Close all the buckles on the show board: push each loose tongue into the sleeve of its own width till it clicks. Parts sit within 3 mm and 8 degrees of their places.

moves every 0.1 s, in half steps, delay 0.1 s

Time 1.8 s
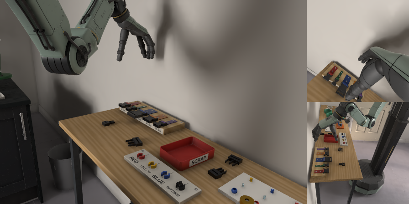C519 R482541514500600500577500564115t519487648i527625649m505626650r484626645e442527419

hold
Rm500498500
Ri497500500m500477498r500488501
Ri495500500m501448482r500451492
Ri493500499m502436455r502430465
Rm502454450r503440438
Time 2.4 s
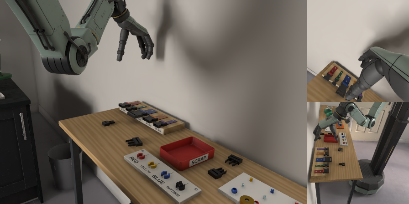C519 R482541514500600500577500564099t519487648i523624649m506585640r483592643e442527419

Rm502480464r504472445
Rm501495486
Rm500498492r500500491
Ri500501500m500500494
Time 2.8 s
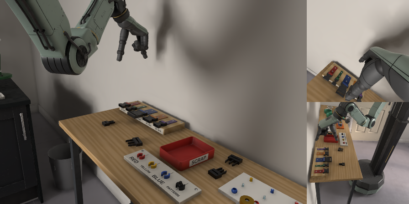C519 R482541514500600500577500564081t520487647i520621650m508553595r487548581e442527419

R500504494500498500500t500503501i500497500m500500496
R502508487500496500500t500507501i500494500
R504520472500490500500t500510501i500491500
R506532454500482500500t500511500i500490500
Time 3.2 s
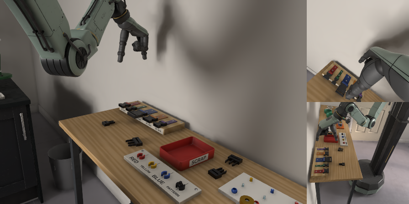C519 R482543512500600500575500566073t520492649i520616650m508553590r487548580e442528418

R509544437500472500500t500510500i500490500
R513556423500462500500t500510500i500489500
R513562414500452500500t500511500i500489500
R512564410501444501500t500511500i500495500
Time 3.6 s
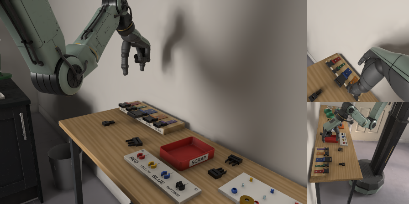C519 R484554497501600500556500583053t520505649i520602650m508553590r487548580e442536402

R513562411500442503500t500510500i500495500
R514560416499442501500t500504500i500494500m500500499r500500499
R512560418500444500500t500499500i500499500m500500499
R512562416500444500500t500501500i499500500m501500500
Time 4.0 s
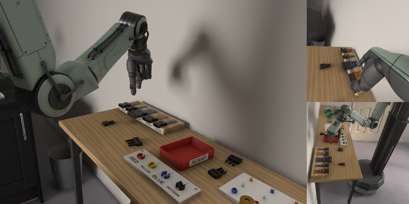C519 R487567477500600500515500599039t520515649i520594650m508553589r487548580e441542384

R512562416499446501500m500500501
R513564417497450500500
R511564424497458500500r500500501
R509558439499470501500
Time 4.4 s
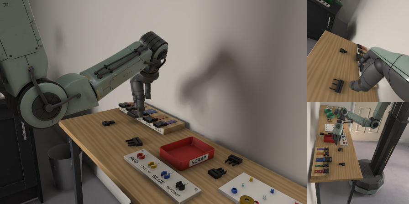C519 R489581458500600501476500597039t520516649i519596650m508553590r487548579e440544375

R506548459500480500500
R502534479499490499500
R500522492
hold
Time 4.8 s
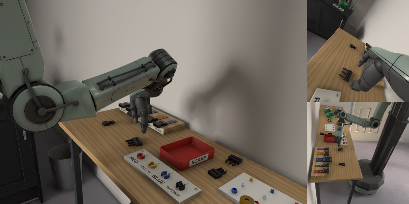C519 R491591451500600501464499593039t520516649i519596650m508553590r487548580e439545372

R500502500
hold
hold
R499506501t500501500
R496516504
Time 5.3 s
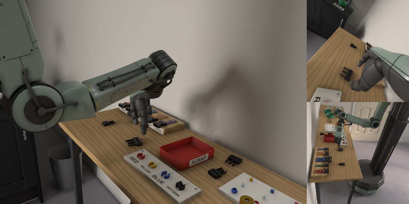C519 R491591451500600500464500593039t520516649i519596650m508553590r487548580e439545372

R491530505
R491542505
R494548503
R499546501500500500500
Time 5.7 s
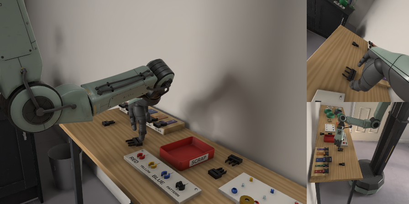C519 R489599452500600500464500593038t520517649i519596650m508553590r487548580e438545371

R500534500
R500520500
R500508500
R501504499
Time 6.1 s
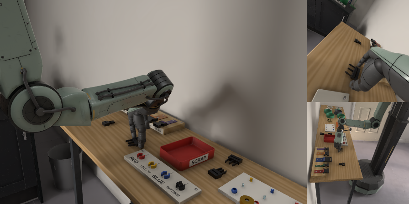C519 R489605452500600500464500593038t520517649i519595650m508553590r487548580e438545371

hold
hold
Rt499501500i500498500
Rt499505500i500495500
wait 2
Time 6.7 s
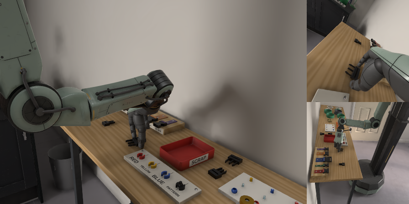C519 R489605452500600500464500593036t519518649i519594650m508553590r487548580e438545371

Rt500504500i500494500
Rt500504500
Rt500504500
Rt500505500i500494500
hold
Rt500505500i501493500
